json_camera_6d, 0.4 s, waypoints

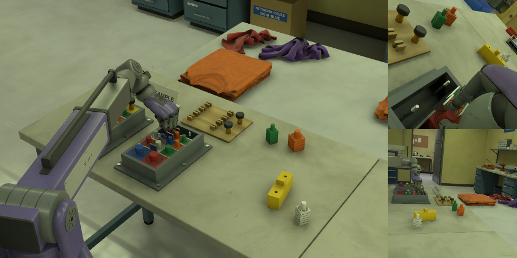R -81 1 1798, 5 83 56, 94 16 -31, 0, tips 15 37 121, 16 63 122, 7 33 70, -7 29 65, -17 31 57. Base. Camera 1115, -3 -82 -58
{"arm": {"position": [-0.081, 0.001, 1.798], "rotation": [0.347, -0.538, 0.768, 0.937, 0.156, -0.314], "gripper": 0.000, "thumb": [0.015, 0.037, 0.121], "index": [0.016, 0.063, 0.122], "middle": [0.007, 0.033, 0.070], "ring": [-0.007, 0.029, 0.065], "little": [-0.017, 0.031, 0.057]}, "base": [0.000, 0.000, 0.000]}

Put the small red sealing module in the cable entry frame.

{"arm": {"position": [-0.081, 0.001, 1.799], "rotation": [0.347, -0.537, 0.769, 0.937, 0.156, -0.314], "gripper": 0.004, "thumb": [0.015, 0.029, 0.121], "index": [0.016, 0.068, 0.123], "middle": [0.007, 0.035, 0.075], "ring": [-0.009, 0.030, 0.072], "little": [-0.017, 0.030, 0.062]}, "base": [0.000, 0.000, 0.000]}
